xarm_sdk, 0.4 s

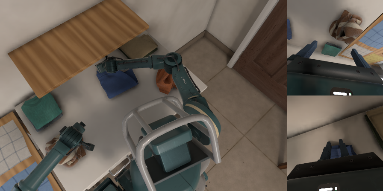R 679 -178 861, 67 -10 -74, -15 -99 0, 26. L 394 197 987, 41 6 -91, -14 99 0, 110. Base. Camera 7 129 1891, 31 -30 -90, -68 -73 1
right.set_servo_cartesian([678.7, -177.5, 861.0, 179.8, -42.6, -8.6])
right.set_gripper_position(199)
left.set_servo_cartesian([393.5, 197.4, 987.4, 179.8, 24.6, -172.1])
left.set_gripper_position(850)
base.move(0.0, 0.0, 0.0)

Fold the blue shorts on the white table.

right.set_servo_cartesian([659.2, -176.9, 881.2, 180.0, -43.9, -8.9])
right.set_gripper_position(240)
left.set_servo_cartesian([393.8, 197.4, 987.7, 179.8, 24.6, -172.1])
base.move(-0.2, 0.0, 0.0)
